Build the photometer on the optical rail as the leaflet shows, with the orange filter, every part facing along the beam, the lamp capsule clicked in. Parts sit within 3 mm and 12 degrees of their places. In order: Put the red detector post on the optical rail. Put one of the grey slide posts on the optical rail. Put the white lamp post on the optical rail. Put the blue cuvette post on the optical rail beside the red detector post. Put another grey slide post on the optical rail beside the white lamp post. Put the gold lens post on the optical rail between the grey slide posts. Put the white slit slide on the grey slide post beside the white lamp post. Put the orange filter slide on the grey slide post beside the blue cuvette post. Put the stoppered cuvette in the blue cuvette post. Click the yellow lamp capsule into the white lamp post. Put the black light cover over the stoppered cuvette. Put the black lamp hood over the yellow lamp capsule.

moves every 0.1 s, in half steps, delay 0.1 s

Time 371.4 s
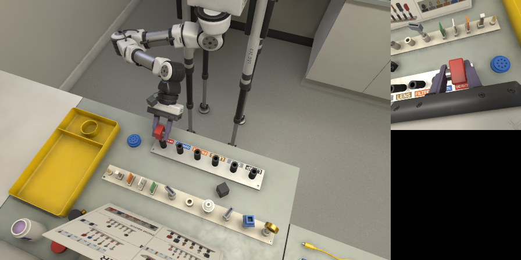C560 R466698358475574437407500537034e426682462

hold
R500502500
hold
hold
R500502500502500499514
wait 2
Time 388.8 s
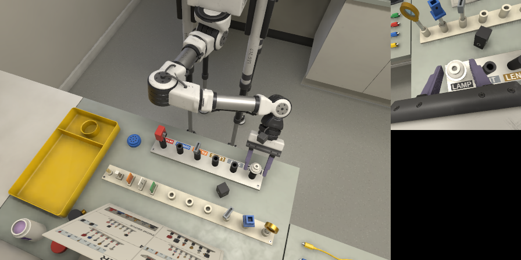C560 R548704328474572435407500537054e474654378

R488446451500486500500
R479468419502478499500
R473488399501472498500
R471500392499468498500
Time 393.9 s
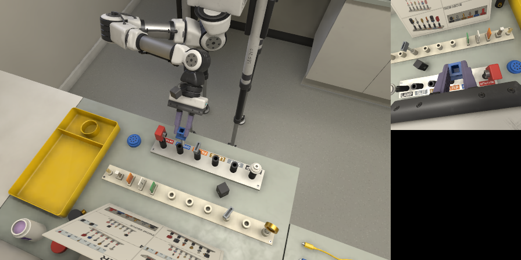C560 R485680352476572435406500535023e428650443

R496534507502502499500
hold
hold
hold
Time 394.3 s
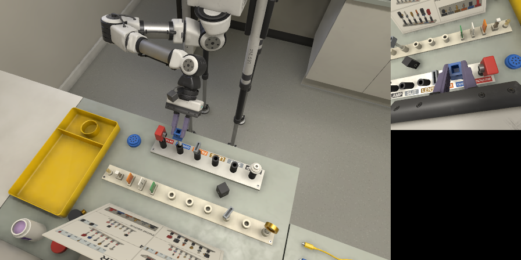C560 R483687354475573436407500537023e426654446

R498510499
R496520499
R496526499498500499500
R498524501
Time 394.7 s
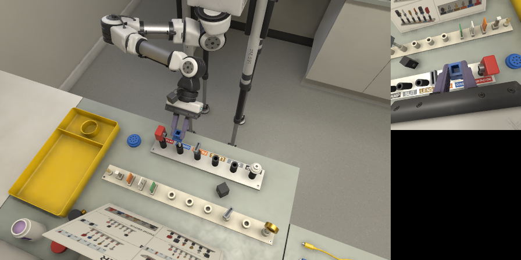C560 R483689354475573436407500536023e426655447

R498530501
R500534500
R500536500
R501532502
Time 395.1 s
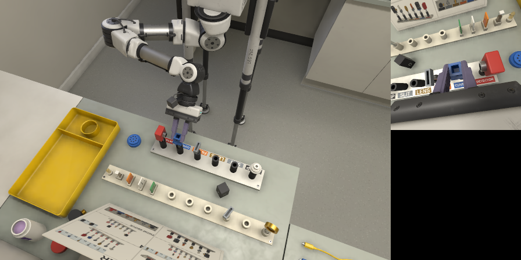C560 R482696354475572435407501537023e426658447

R501520502
hold
hold
hold
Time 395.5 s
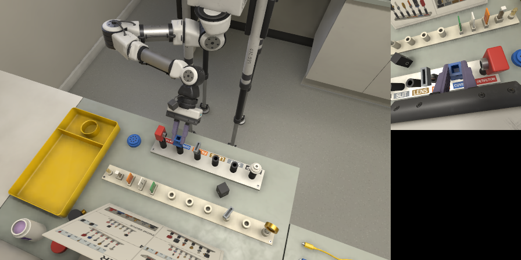C560 R482698354475572435407501537023e425661448

R500506500502500499515
hold
hold
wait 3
R500482500
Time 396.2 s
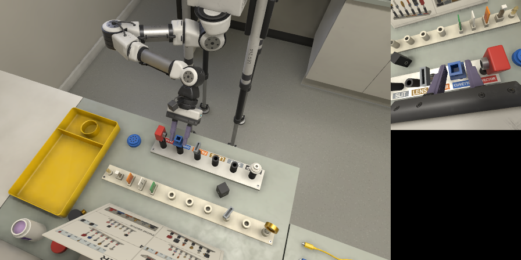C560 R482699354475572435407501537038e425661447

R501456498
R515444479500504500494
R538454452500508500500
R558476425501514502500
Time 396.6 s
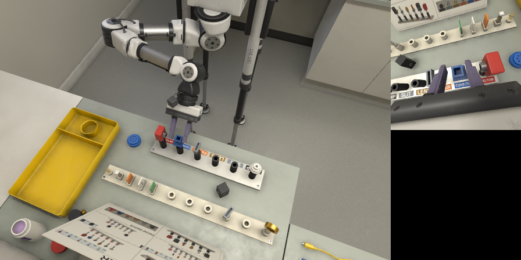C560 R483692353475572435407501537038e426657445

R566500412501516502500
R568514410501516502500
R568518412498516501500
R570518411498516501500
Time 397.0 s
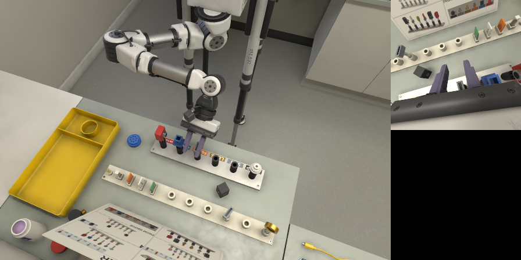C560 R496691337468572439411500546032e436651417

R570518411498516501500
R570518409500514500500
R568518412500514500500
R566518412498516501500
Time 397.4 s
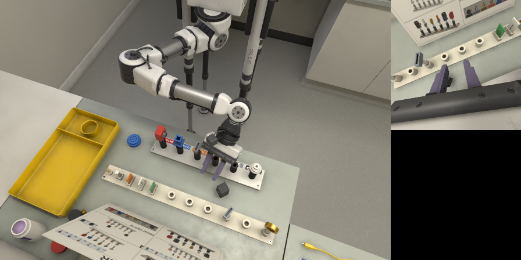C560 R510694319462572443417500556032e452651394

R565518415498516501500
R556516426498512501500
R543512446498508501500
R524508468498504501500
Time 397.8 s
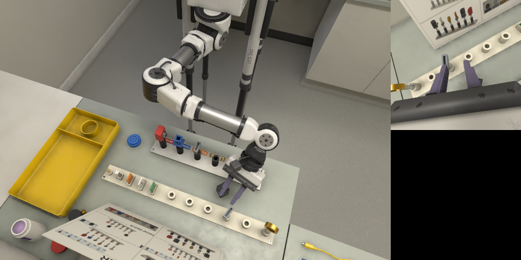C560 R523698302456572447424500564032e471653379

hold
R501502496500500500500
hold
hold
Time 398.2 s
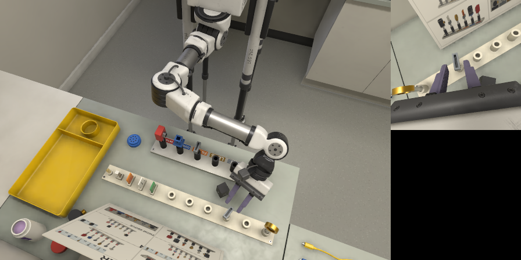C560 R526699298454572448425500566032e477654377

R491514492
R485526485
R482534480
R484530482
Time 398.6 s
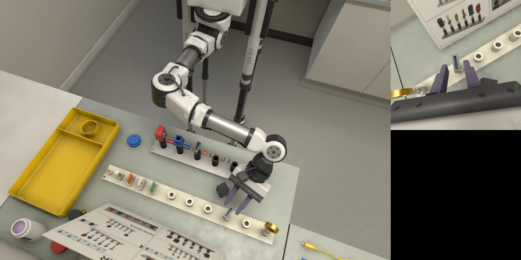C560 R525701296454572448425500566032e476656376

R485526484
R485522485
R491516492
hold
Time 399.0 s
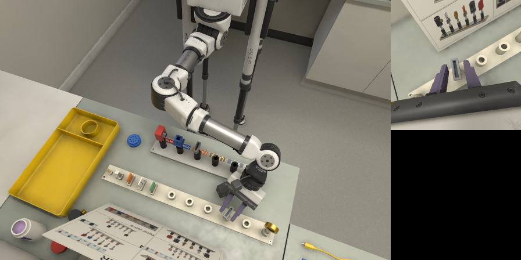C560 R522707293454572448425500566032e476658376

hold
R500498500500500500468
hold
hold
hold
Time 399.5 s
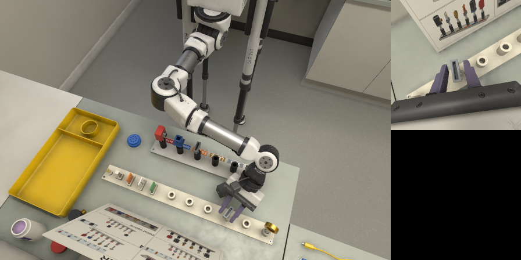C560 R522708293454572448425500566032e476659376

hold
hold
R500498500
R500486500
R500472500
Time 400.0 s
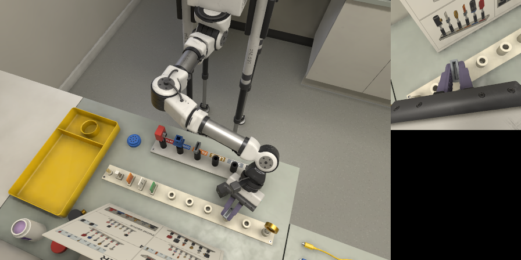C560 R522708293454572448425500566014e476659376

R500462500
R501456504
R504446520500496500500
R510440541500490500500
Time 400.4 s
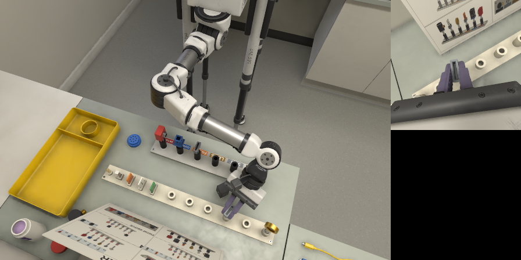C560 R522701293454572448425500566014e476656377

R516452570501482502500
R520470592501478502500
R524490605500476500500
R525498609502474499500
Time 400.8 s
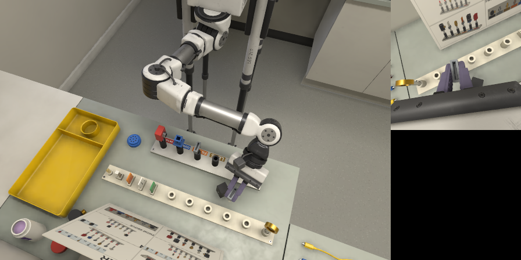C560 R525691305460571443418500557014e468650382

R524502607502474499500
R522504600502476499500
R519504580502482499500
R512502557502488499500
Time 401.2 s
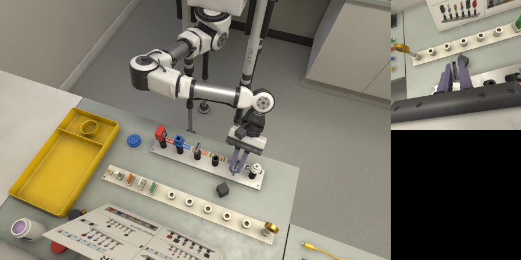C560 R529691327471571436409500542014e459648389

R507502531500494500500
hold
hold
hold
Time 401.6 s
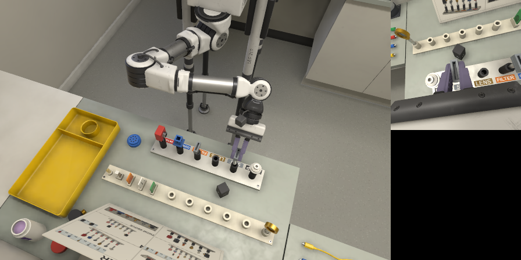C560 R531691334474571435407500537014e457648391

R502510499502498499500
R504520499
R502524499
R502524499
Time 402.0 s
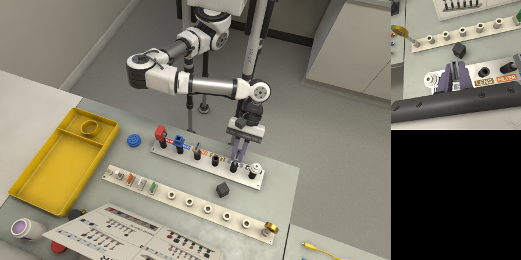C560 R531694334475572435407500536014e457649390

R500528500
R500534500
R500536500
R501532502
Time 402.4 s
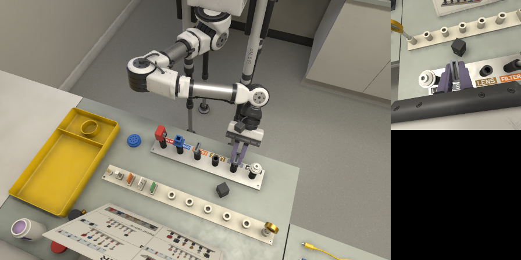C560 R531700334475572435407500536014e457652389

R501520502
hold
hold
R498502501502500499515
hold
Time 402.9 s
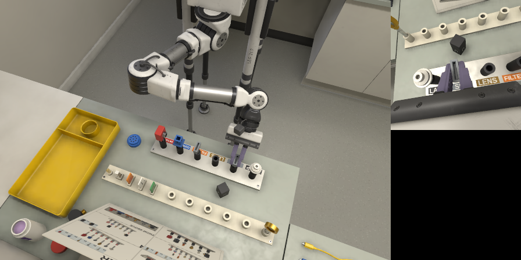C560 R531703334475572435407500536014e457654389

hold
R500502500
hold
hold
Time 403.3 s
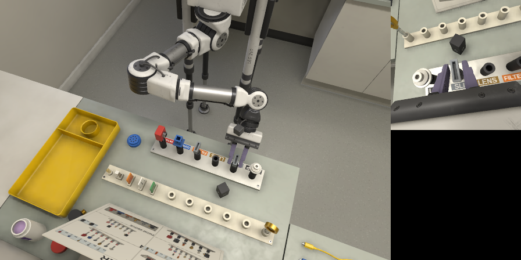C560 R531703334475572435407500536029e457654389

R500494500
R500472500
R501448496500498500500
R506448477500486500500
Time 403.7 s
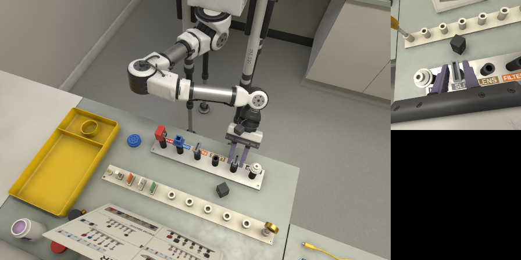C560 R531702334475572435407500536029e457653389

R515464458500472500500
R520484446500462500500
R521494444498458501500
R520498445498458499500
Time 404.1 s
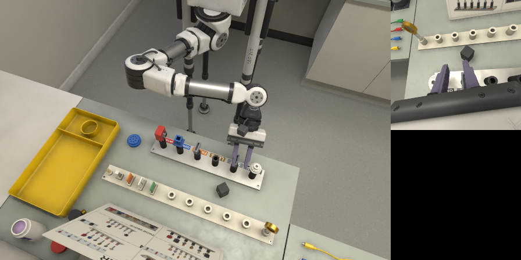C560 R534694327486572432402500521029e455651392

R522498446499458498500
R522498446499460498500
R522498446498460499500
R520500446498458499500
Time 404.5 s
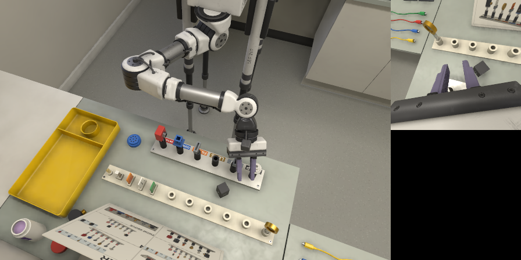C560 R538693316505572431400500492029e452655393

R521500448500458500500
R521500448500458500500
R523498448499460498500
R521498448499460498500
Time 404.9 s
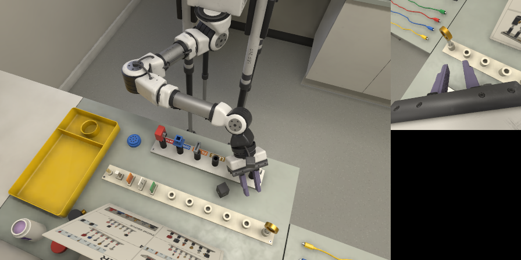C560 R542693306524572435407499464029e452658393

R521498450499460498500
R519498451498458501500
R519498451498458501500
R518498453498462499500
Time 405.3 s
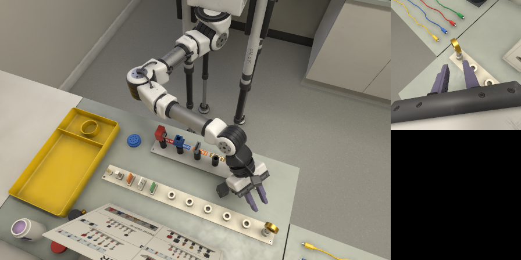C560 R546693296542572445420500440029e456663389

R517498458498466499500
R512500468500474500500
R509500479500482500500
R504500491500490500500
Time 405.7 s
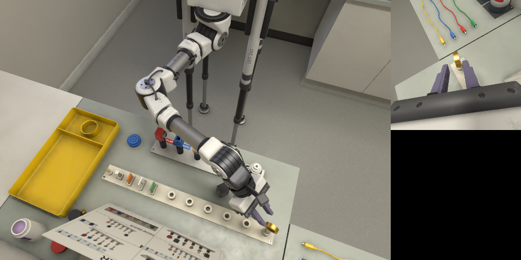C560 R550693287554572456437500422029e463668383

hold
hold
hold
R510514493
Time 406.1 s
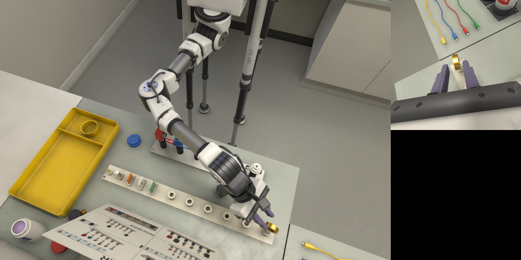C560 R550693286556572459441500420029e465669382

R521530486498500499500
R526538482
R522536481
R522530483
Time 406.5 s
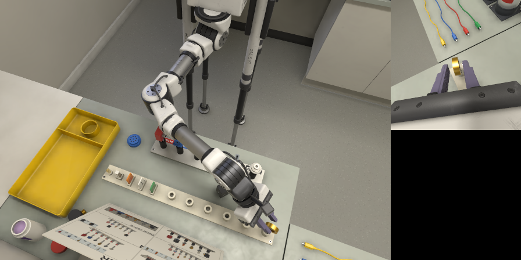C560 R554698283557571458441500420029e467671380

R519526486
R512516492
R503506497500500500500
hold
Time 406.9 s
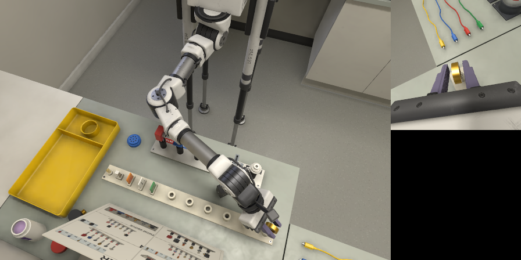C560 R557703281557571458441500420029e471673378

R498500501500500500472
hold
hold
hold
hold
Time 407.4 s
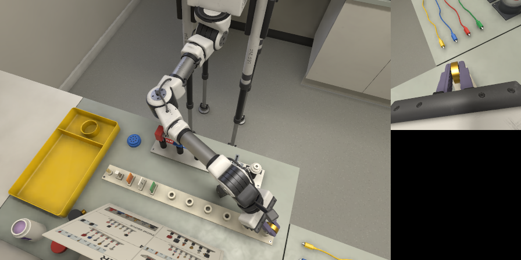C560 R557703281557571458441500419012e471673378

hold
R500498500
R500486500
R500472500
R501458502
R497456505500504500500
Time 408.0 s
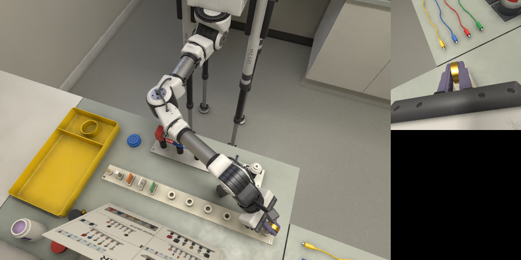C560 R557700281557571458441500419012e471672378

R483462521500514500500
R470474542500526500500
R460482555500536500500
R457488562502540499500
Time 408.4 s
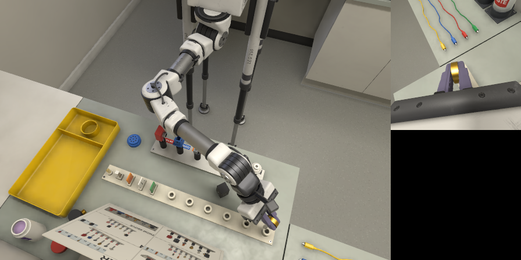C560 R554693285552571453433499425012e466666381

R455494563502540499500
R455494563502540499500
R455494563500540500500
R455492563500542500500
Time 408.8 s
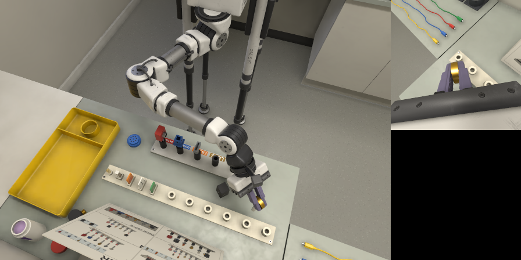C560 R545691297538571440415500447012e454658391

R455492563502542499500
R454492563502542499500
R454492563502540501500
R454492565501540502500
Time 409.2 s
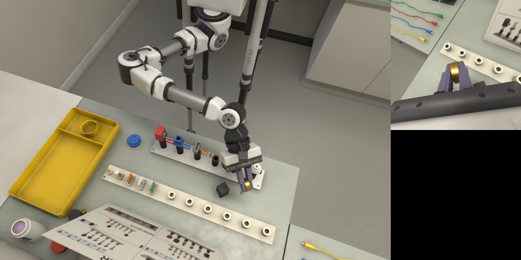C560 R536689310519571432404500473012e448652398

R454492565501542502500
R452492566500542500500
R454492565502542499500
R454492565502542499500
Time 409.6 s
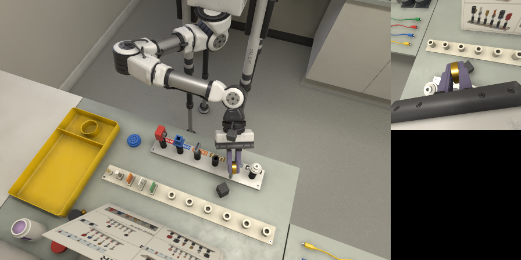C560 R527688323499570429400500501012e445647404

R456492565502540501500
R459494560502536501500
R469494544502528501500
R479496529500520500500
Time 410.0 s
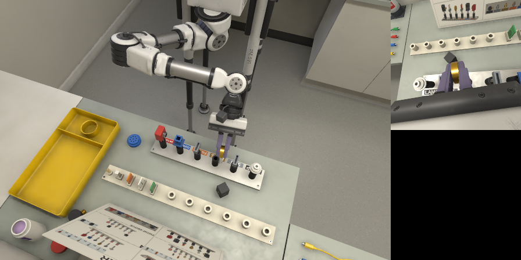C560 R518686336481571432404500528012e444642408

R492498515
R497500505500504500500
hold
hold
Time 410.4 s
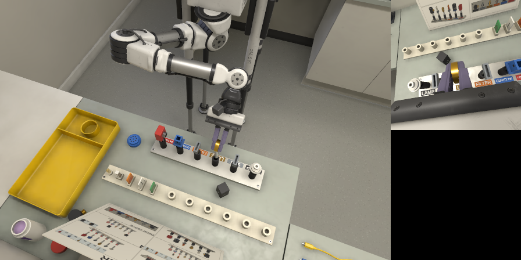C560 R515686340475571434407500536012e444640408

R500508500
R500520500
R500526500
R500526500
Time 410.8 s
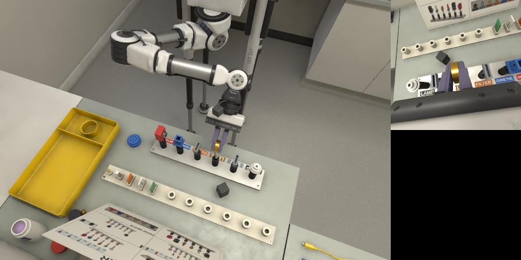C560 R515688340475571434407500536012e444641408

R500528500
R500534500
R500536500
R501532502
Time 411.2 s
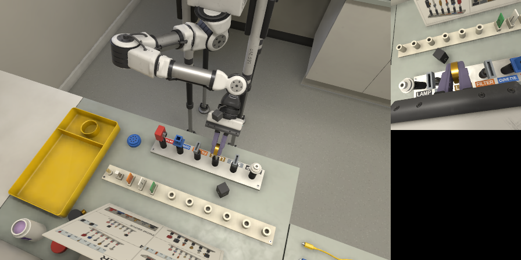C560 R515694340475571434407500536012e444644407

R501520502
hold
R500502500502502499500
hold
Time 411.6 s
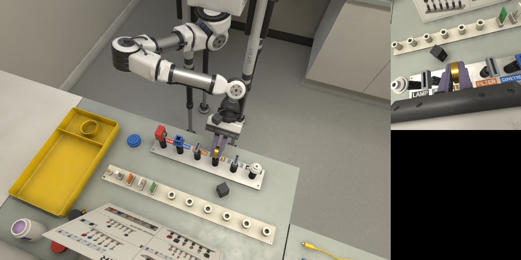C560 R515698340474570434407500536012e444646406

hold
R500502500500500500514
hold
hold
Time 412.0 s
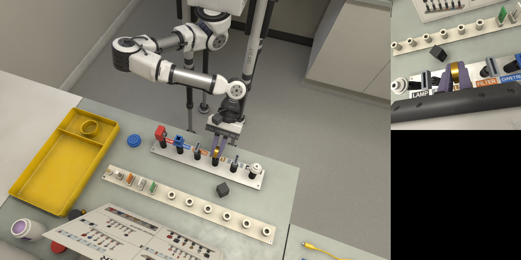C560 R515698340474571434407500537012e444646405

hold
hold
hold
R500484500
R500456500
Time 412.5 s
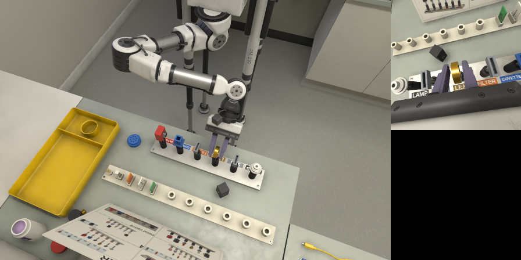C560 R515698340474571434407500537026e444646405

R482438497500500500496
R454436490
R422458483502500499500
R400488479
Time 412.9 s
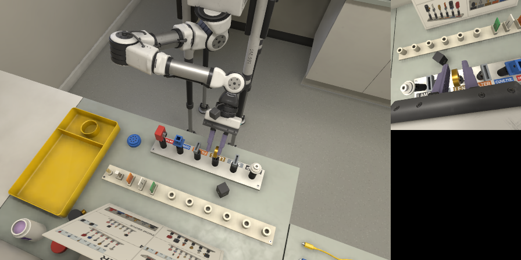C560 R511688339474571434407500537022e442642410

R390512477502498499500
R387520476
R387520476501500498500
R386520479e471528573
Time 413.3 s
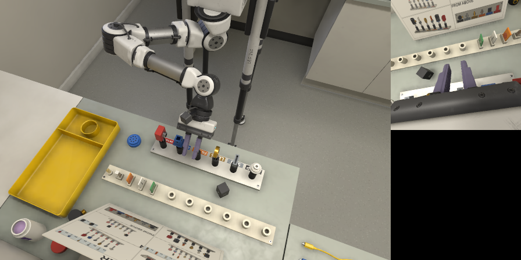C560 R490688335475572435407500536022e432647427

R386522479
R388524478500500500500
R394538478
R407556481502500499500
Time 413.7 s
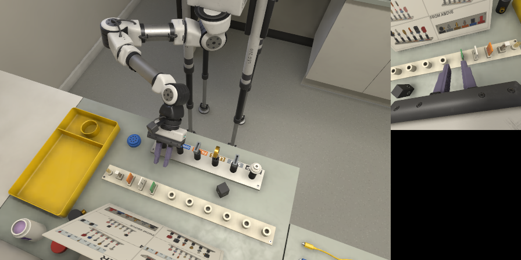C560 R467693330475573436407500536022e427653440

R432566486
R462564492
R485546498
hold
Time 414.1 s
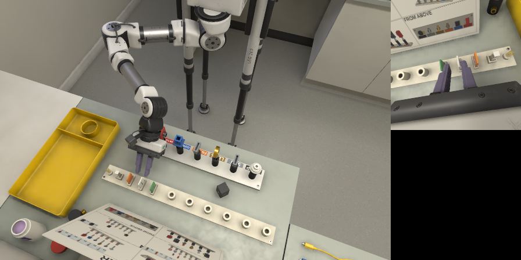C560 R453705327476574437407500536022e426662445

R500504500
hold
hold
R494512487
R489524476498498501500
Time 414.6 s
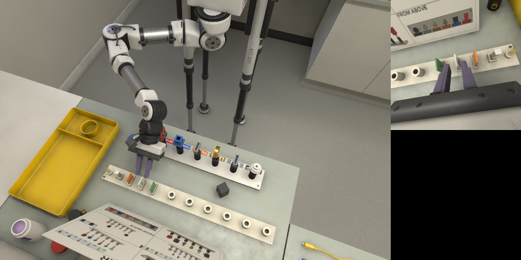C560 R452707327475574437407500536022e425663445

R488532472
R490530478501500502500
R496518487
hold
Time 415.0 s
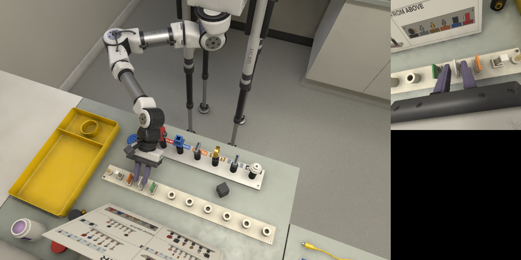C560 R450713322476573436407500536022e426667441

hold
R500498500500500500494
hold
hold
hold
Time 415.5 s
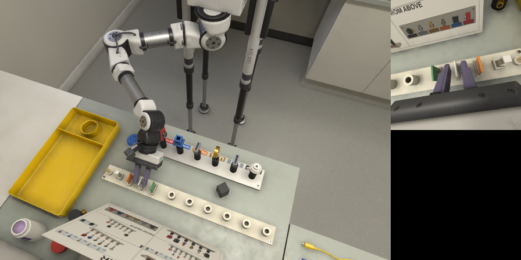C560 R450713321475573437407500536022e426667441

hold
R500500500500500500494
hold
R500500500500500500497
